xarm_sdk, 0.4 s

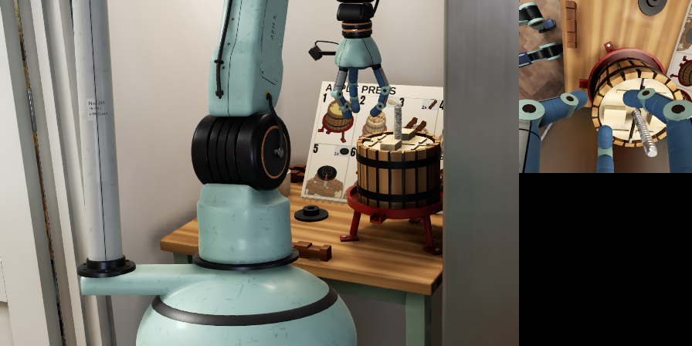R 418 -178 1014, 1 0 -100, 68 -74 1, 45, tips 0 -30 146, 26 15 146, -27 15 146. Base. Camera -1304 -189 1423, 95 12 -30, 11 -99 -6
arm.set_servo_cartesian([417.7, -178.5, 1013.7, 179.6, -0.1, 42.6])
arm.set_gripper_position(268)
arm.move_thumb(0.0, -30.5, 146.3)
arm.move_index(26.4, 14.9, 146.2)
arm.move_middle(-26.6, 14.9, 146.1)
base.move(0.0, 0.0, 0.0)

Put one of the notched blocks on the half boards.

arm.set_servo_cartesian([390.8, -108.5, 920.8, 179.6, -0.1, 63.4])
arm.set_gripper_position(267)
arm.move_thumb(0.0, -30.6, 146.3)
arm.move_index(26.4, 15.3, 146.2)
arm.move_middle(-26.7, 14.9, 146.0)
base.move(-0.1, 0.0, 0.0)
